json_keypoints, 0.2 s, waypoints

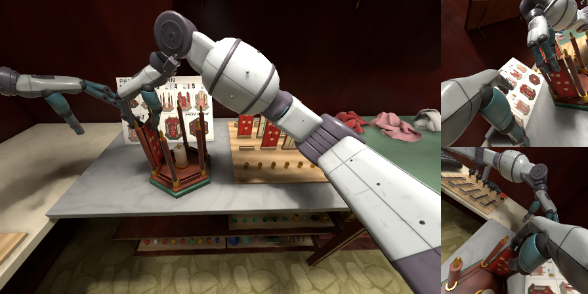R 662 214 205, 1 7 -100, -1 100 7, 18, tips 21 38 153, 34 76 155, 9 77 155. L 725 395 206, 25 -24 -94, -66 66 -35, 119, tips 22 14 152, 30 -130 154, 6 -130 154. Base. Head -1 39. Camera 266 -2 433, 78 -2 -63, -2 -100 0
{"right": {"points": [661.0, 205.1, 324.4, 662.2, 195.1, 203.3, 661.8, 232.9, 206.2], "thumb": [20.9, 38.2, 153.5], "index": [33.9, 76.4, 154.6], "middle": [9.1, 76.8, 154.8]}, "left": {"points": [694.2, 424.4, 318.5, 678.8, 441.5, 181.7, 770.6, 349.2, 230.5], "thumb": [21.5, 13.5, 151.9], "index": [29.9, -129.7, 153.6], "middle": [5.8, -130.2, 154.5]}, "base": [0.0, 0.0, 0.000], "head": [-0.024, 0.676]}

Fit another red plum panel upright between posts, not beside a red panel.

{"right": {"points": [660.8, 205.1, 361.4, 661.9, 194.3, 240.3, 662.2, 233.7, 243.2], "thumb": [21.0, 38.2, 153.5], "index": [33.9, 77.4, 154.7], "middle": [9.1, 78.0, 154.9]}, "left": {"points": [694.5, 424.3, 318.6, 678.8, 441.4, 181.8, 770.8, 349.2, 230.4]}}
